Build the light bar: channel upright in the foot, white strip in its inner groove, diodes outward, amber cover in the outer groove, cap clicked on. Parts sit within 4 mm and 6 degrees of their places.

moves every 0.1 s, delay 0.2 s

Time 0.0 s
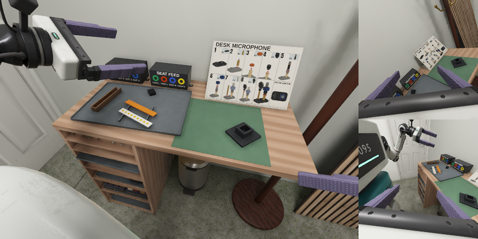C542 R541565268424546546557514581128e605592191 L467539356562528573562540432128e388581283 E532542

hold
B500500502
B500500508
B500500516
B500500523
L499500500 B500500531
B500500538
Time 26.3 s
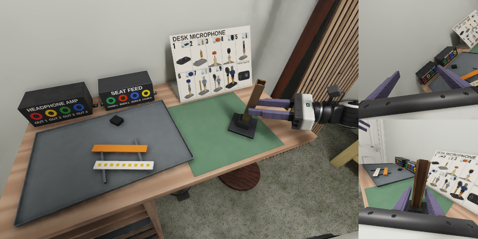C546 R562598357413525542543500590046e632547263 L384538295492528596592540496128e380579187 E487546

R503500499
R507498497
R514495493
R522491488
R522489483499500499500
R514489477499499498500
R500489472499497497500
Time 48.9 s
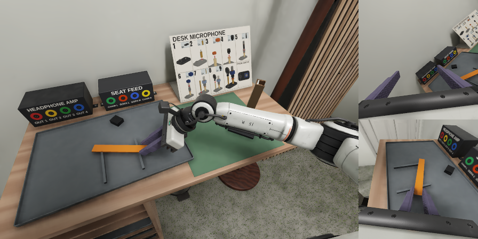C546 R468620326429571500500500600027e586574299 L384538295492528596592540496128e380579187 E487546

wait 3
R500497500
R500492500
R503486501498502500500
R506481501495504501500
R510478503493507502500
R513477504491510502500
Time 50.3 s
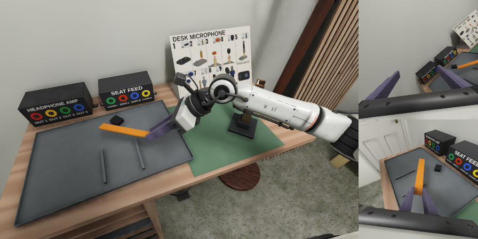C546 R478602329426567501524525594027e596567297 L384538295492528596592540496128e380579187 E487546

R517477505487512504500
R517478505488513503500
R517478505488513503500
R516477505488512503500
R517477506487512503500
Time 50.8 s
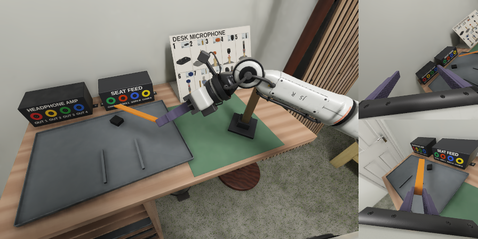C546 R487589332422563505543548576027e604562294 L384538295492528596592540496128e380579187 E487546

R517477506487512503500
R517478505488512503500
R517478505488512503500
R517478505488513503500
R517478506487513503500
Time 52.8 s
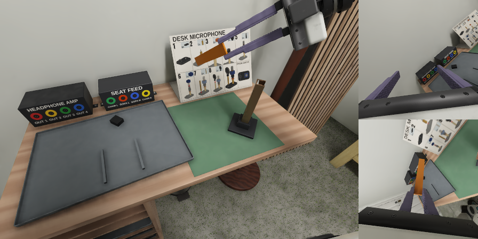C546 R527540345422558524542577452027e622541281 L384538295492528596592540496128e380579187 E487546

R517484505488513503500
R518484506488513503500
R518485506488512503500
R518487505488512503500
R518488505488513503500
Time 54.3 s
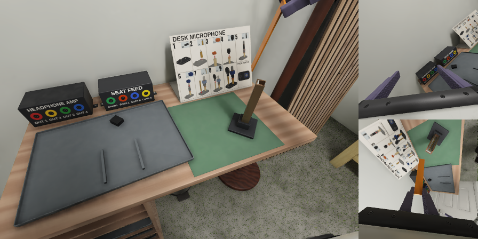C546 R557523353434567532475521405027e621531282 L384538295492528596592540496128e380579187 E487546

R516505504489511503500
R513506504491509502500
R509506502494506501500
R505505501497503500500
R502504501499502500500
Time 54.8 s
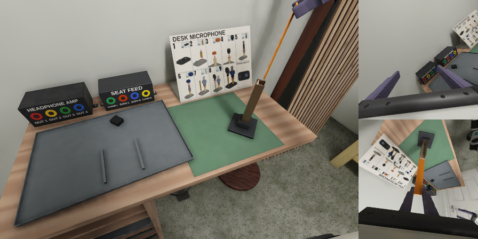C546 R565526355436571531457502410027e621531282 L384538295492528596592540496128e380579187 E487546

hold
R500501500500500500500
hold
hold
R500501500
R500503500
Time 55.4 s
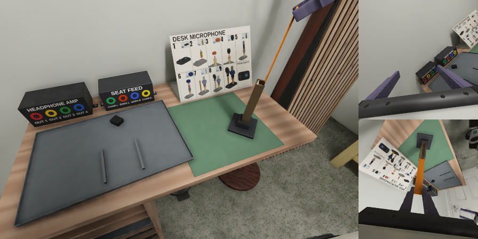C546 R566527355437571532456501410027e622531281 L384538295492528596592540496128e380579187 E487546

R499505500499499501500
R500506500
R500507501500500500500
R500507500
R500506500
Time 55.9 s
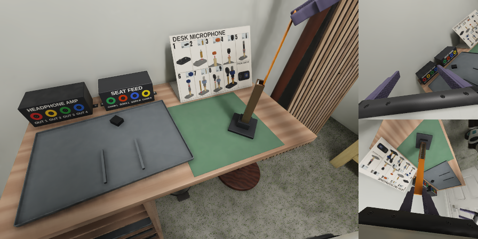C546 R566530356436571531456500410027e622532280 L384538295492528596592540496128e380579187 E487546

R500504500
hold
hold
hold
R500504500
R500509500
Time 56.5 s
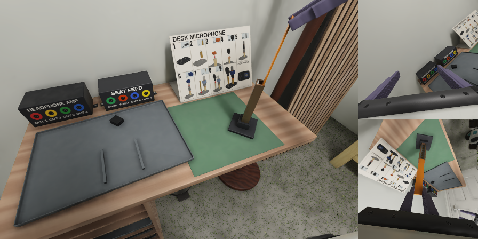C546 R566532356436571531456500410027e623533280 L384538295492528596592540496128e380579187 E487546

R500517500
R500525500
R500532500
R500535500
R500536500
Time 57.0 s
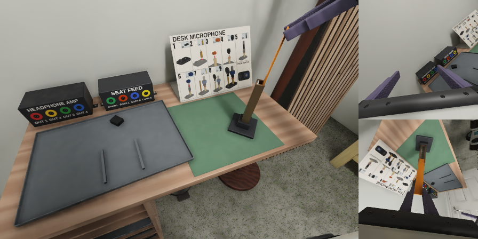C546 R566541356436571531456500410027e627536274 L384538295492528596592540496128e380579187 E487546

R500536500
R500536499
R500534499
R500528500
R500522500
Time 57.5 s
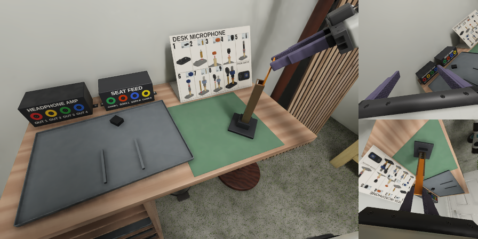C546 R565561355436571531456500410027e631539267 L384538295492528596592540496128e380579187 E487546

R500515500
R500509500
hold
hold
hold
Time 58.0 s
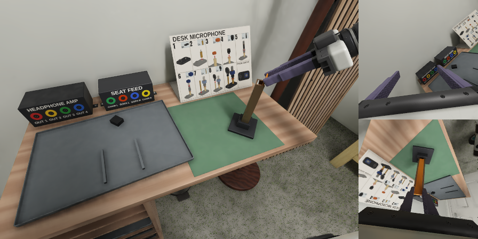C546 R565571355436571531456500410027e631539265 L384538295492528596592540496128e380579187 E487546

R500500500500500500532
hold
hold
hold
hold
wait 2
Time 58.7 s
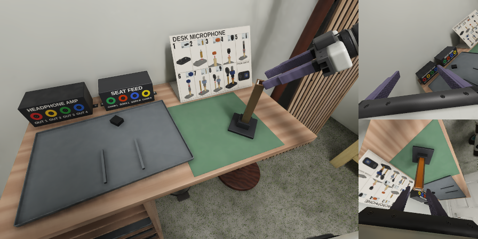C546 R565571355436571531456500410059e631539265 L384538295492528596592540496128e380579187 E487546

hold
R500498500
R500495499501499500500
R497492499503497498500
R493489499505495497500
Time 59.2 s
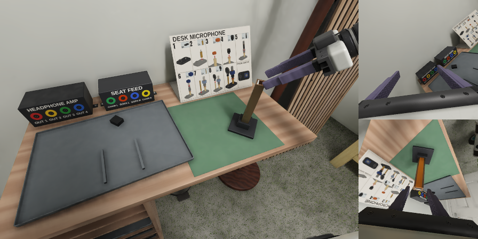C546 R565570355436571531457501410059e631539265 L384538295492528596592540496128e380579187 E487546

R487487499508492496500
R481488499510490495500
R477491499511488494500e497499509
R477494500512488493500e497498509
R476496501513488494500
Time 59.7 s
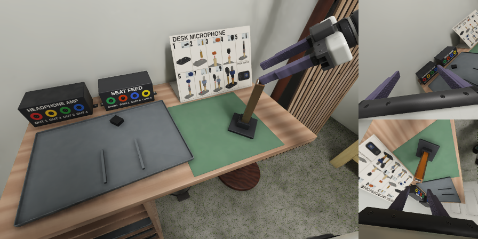C546 R557564355437571532473518406059e630539268 L384538295492528596592540496128e380579187 E487546

R475498500512488494500
R475500501512488494500
R474502501512488494500
R474504501512488494500
R474504501512488494500
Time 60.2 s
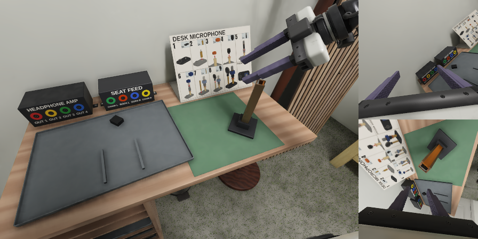C546 R543563355438571534499543410059e627540275 L384538295492528596592540496128e380579187 E487546

R474505501512488494500
R474506501512488494500
R474506501512488494500
R474506501512488493500
R474507501512488493500
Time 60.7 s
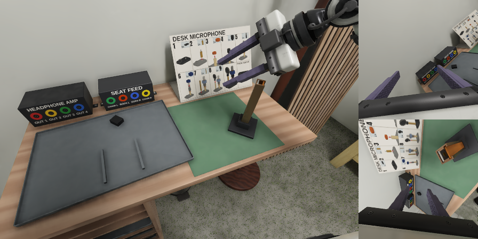C546 R529566356439570536525561425059e622542282 L384538295492528596592540496128e380579187 E487546

R473507501513488494500
R473507501513488494500
R474508501512488494500
R474509501512488494500
R474509501512488494500
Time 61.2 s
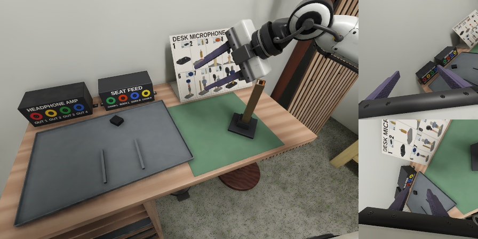C546 R514570356439569539549572450059e614545290 L384538295492528596592540496128e380579187 E487546

R474509501512488494500
R474510502512488494500e484502513
R474510502512488494500
R474510501512488494500
R473511500512488494500
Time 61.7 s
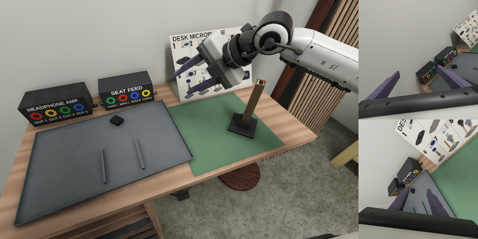C546 R499575357437567540566573481059e606547297 L384537295492528596592540496128e380579187 E487546

R473512501513488494500
R474513501512488494500
R474513501512488494500
R474513501512488494500
R474513501512488494500
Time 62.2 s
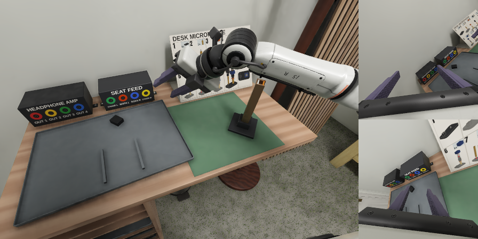C546 R484582357436565540575564515059e596551303 L384537295492528596592540496128e380579187 E487546

R474514501513488494500e481502508
R473514501513488494500
R473515501512488494500
R474516500512488494500
R474516500512488494500
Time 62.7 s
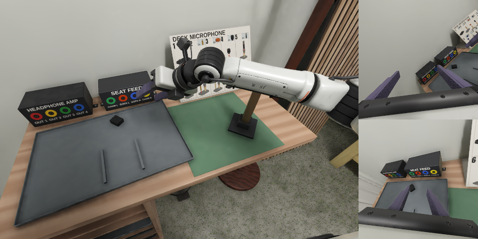C546 R469590358434564540575548546059e584553307 L384538295492528596592540496128e380579187 E487546

R474517501512489494500
R474518501512489494500
R474518500512488493500
R474518500512488493500
R473518501512488494500e475500503
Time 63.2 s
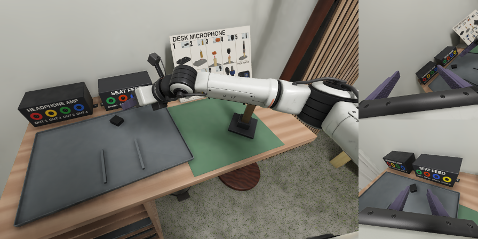C546 R454600358433563539565525572059e571556310 L384538295492528596592540496128e380579187 E487546

R475518501512489495500e476500502
R478516501511490495500
R483513500508492496500
R489508500505495498500
R495505500502497499500
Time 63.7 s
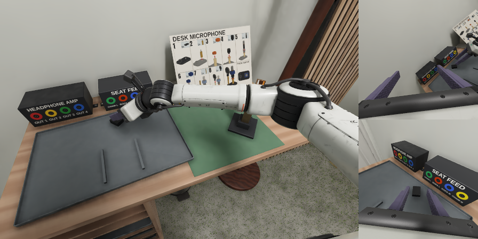C546 R441609359431562539550502586059e558556310 L384538295492528596592540496128e380579187 E487546

hold
hold
hold
R495507502
R491515505
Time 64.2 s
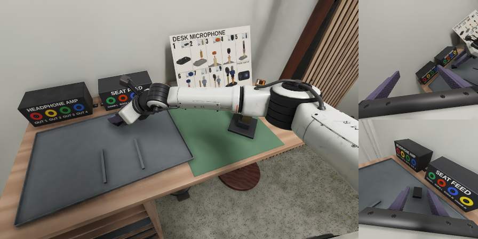C546 R440611359431562538548500588059e557557310 L384538295492528596592540496128e380579187 E487546

R490519506
R492518505
R494514503
R496509502501501500500
R498504501
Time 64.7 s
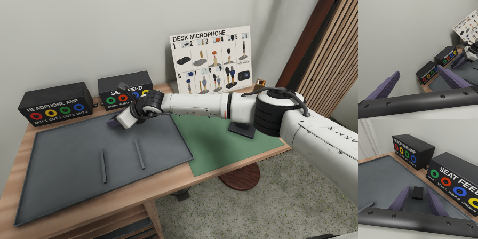C546 R435619361431562538548500588059e550561309 L384538295492528596592540496128e380579187 E487546

R500501501500500500500
hold
hold
R500500500500500500460
R500500500500500500460
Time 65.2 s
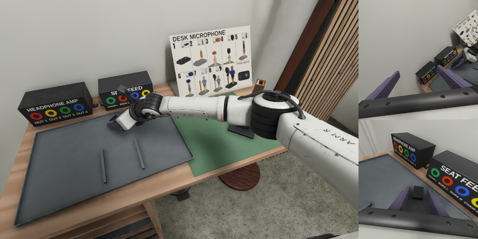C546 R435621361431561538548500587059e549562308 L384538295492528596592540496128e380579187 E487546

R500500500500500500460
hold
R500500500500500500460
R500500500500500500466
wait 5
R500496500
R502491500
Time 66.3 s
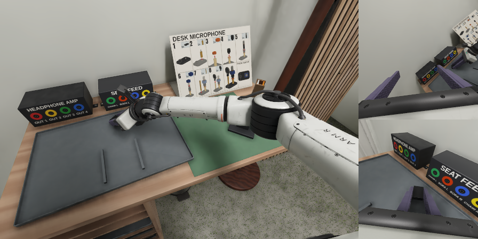C546 R435621361431561538548500587033e549562308 L384538295492528596592540496128e380579187 E487546

R506482500500502500500
R512474499500505499500
R520466499500508499500
R527461499499510499500e524481506
R533461499499511499500
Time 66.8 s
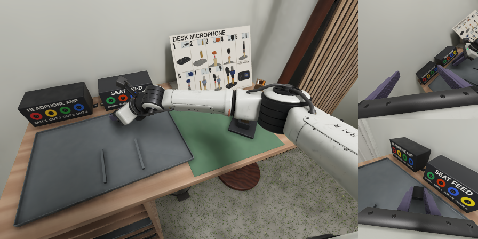C546 R440609361435562543555499584033e556558310 L384538295492528596592540496128e380579187 E487546

R536461499499513499500
R539462498499514499500
R541463498499515499500
R543466498499516498500
R544468498499516498500e519479499
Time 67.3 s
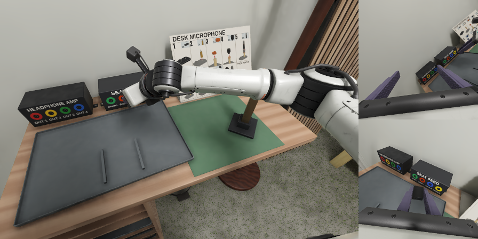C546 R461587360448563558574499567033e570548311 L384538295492528596592540496128e380579187 E487546

R546470498499517498500e520477498
R549472497499517498500e517480497
R550475497498518498500
R551477497498518498500
R552480496499519498500
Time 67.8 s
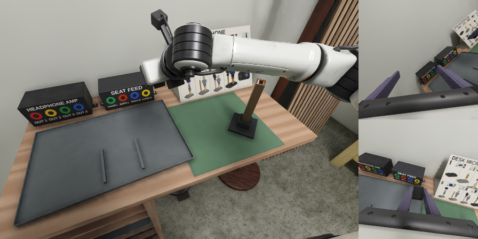C546 R487570359470565570592498540033e581537310 L384537295492528596592540496128e380579187 E487546

R552483495499519498500
R552487495498519498500
R553489496498519497500
R553493495498519497500
R552497494499519498500e517488491
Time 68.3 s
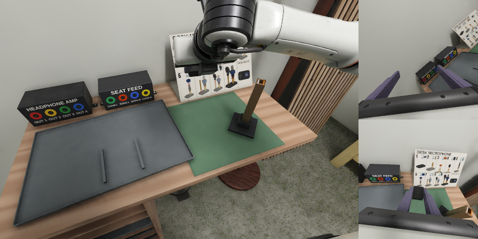C546 R516560357498567574600496506033e590532306 L384537295492528596592540496128e380579187 E487546

R552500494499519498500e521477487
R552504494498518498500e521474484
R550508494498518498500e519478484
R546510494499517498500e517482485
R537510494499514499500e513488488
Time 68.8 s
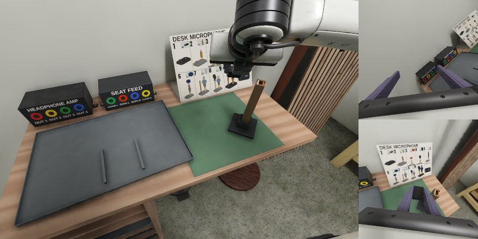C546 R545562353526568569596493471033e602522299 L384538295492528596592540496128e380579187 E487546

R527510496499510499500
R515508498499505499500
R505505499500502500500
R501502500500501500500
R500501500
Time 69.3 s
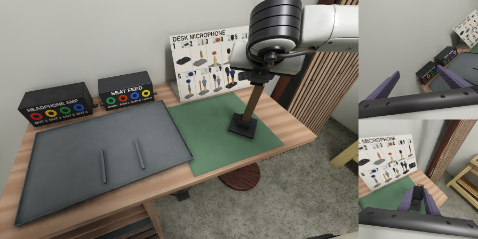C546 R557566351537568563590491457033e606520295 L384538295492528596592540496128e380579187 E487546

hold
hold
R503500504
R507501509499499499500
R511502513498500499500
R512502514497500499500
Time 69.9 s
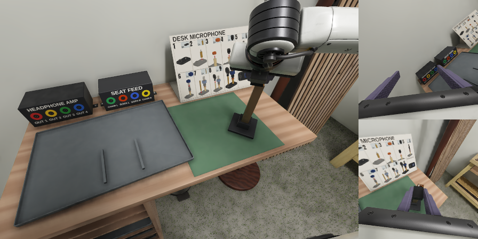C546 R558567353538568563590491457033e607521295 L384538295492528596592540496128e380579187 E487546

R510503512
R508504509
R504505505500500500500
R501504501
R500503500
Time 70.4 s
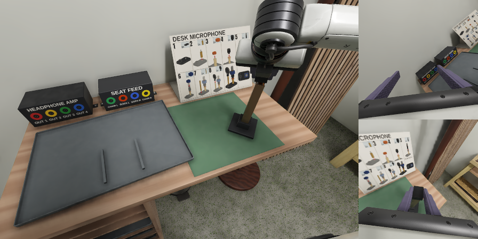C546 R564568359538570561589488457033e609522293 L384538295492528596592540496128e380579187 E487546

R500503500
R500502498
R500501497
R500500497
R500500497
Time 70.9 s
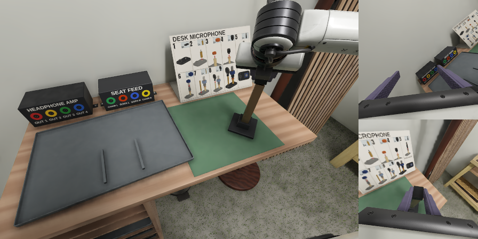C546 R564570359538570561590488457033e609523293 L384538295492528596592540496128e380579187 E487546

R500501497502500501500
R501502498505500502500
R501504500509500503500
R501504500512500504500
R500504501509500503500
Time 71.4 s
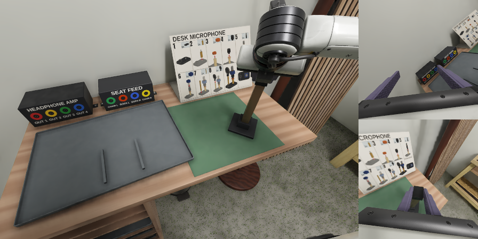C546 R564571358537567565590492457033e612525292 L384538295492528596592540496128e380579187 E487546

R500504502
hold
hold
hold
hold
